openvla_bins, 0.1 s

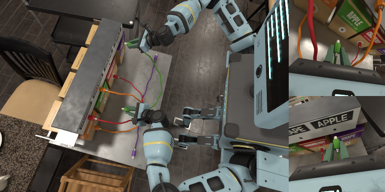R -72 -280 827, -80 -1 60, 27 -90 34, 20. L -85 75 817, -74 -16 65, 16 -99 -6, 20. Base. Camera 1717, 9 -33 -94

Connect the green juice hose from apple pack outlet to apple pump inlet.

124 127 128 128 128 128 0 112 123 141 133 130 133 0 128 128 128
